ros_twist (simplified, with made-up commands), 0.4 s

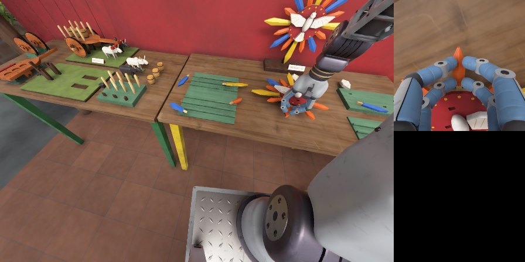R 730 -154 899, 0 2 -100, 49 87 1, 6, tips 19 -10 145, 18 12 145, -18 10 146, -18 -12 145. Base. Camera 306 197 1299, 56 6 -83, 10 -100 0

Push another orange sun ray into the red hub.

twist: {linear: {x: 0.021, y: -0.012, z: 0.000}, angular: {x: 0.00, y: 0.00, z: 0.00}}
gripper: {position: 0.000}
thumb: {thumb_x: 0.000, thumb_y: 0.005, thumb_z: -0.005}
index: {index_x: 0.000, index_y: -0.002, index_z: -0.005}
middle: {middle_x: 0.000, middle_y: -0.003, middle_z: -0.005}
ring: {ring_x: 0.000, ring_y: 0.005, ring_z: -0.005}
cmd_vel: {linear: {x: 0.000, y: 0.000}, angular: {z: 0.000}}
